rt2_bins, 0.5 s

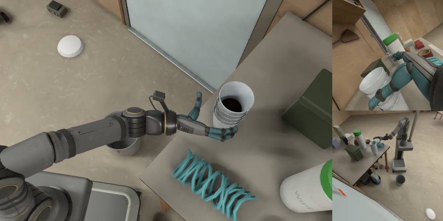R 359 -467 1189, 73 -67 -15, -67 -74 6, 81, tips 12 -26 94, 18 103 95, 3 104 96. Camera 66 -374 1879, 37 5 -93, 15 -99 0

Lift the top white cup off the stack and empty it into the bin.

0 157 101 119 128 128 128 0 128 132 130 128 125 130 128 126 129
